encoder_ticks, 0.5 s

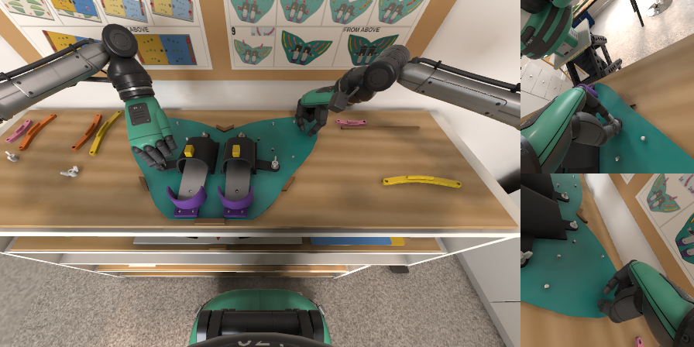R joints 91 54 -83 104 79 -53 6, 564 -127 30, 0 0 -100, 72 70 0, 2, tips 16 35 123, 16 60 124, 7 44 73, -10 41 65, -21 39 58. L joints 88 51 -75 90 113 -112 -117, 448 231 39, 1 -1 -100, 95 31 1, 1, tips 25 -36 124, 16 -58 125, 7 -45 62, -10 -43 56, -22 -42 51. Torso joints 174. Base. Head 0 43. Camera 172 0 386, 57 0 -82, 0 -100 0
3084,2664,1105,3229,2951,1450,2120,2,16,35,123,16,60,124,7,44,73,-10,41,65,-21,39,58,3045,2624,1195,3071,3338,774,717,1,25,-36,124,16,-58,125,7,-45,62,-10,-43,56,-22,-42,51,174,0,0,2048,2048,2536

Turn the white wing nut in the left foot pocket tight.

3080,2664,1100,3227,2948,1453,2119,7,15,31,125,15,63,125,6,44,73,-10,41,64,-21,39,58,3045,2623,1196,3070,3337,774,717,0,17,-54,118,18,-43,119,7,-45,62,-11,-44,55,-22,-41,51,174,0,0,2048,2048,2534
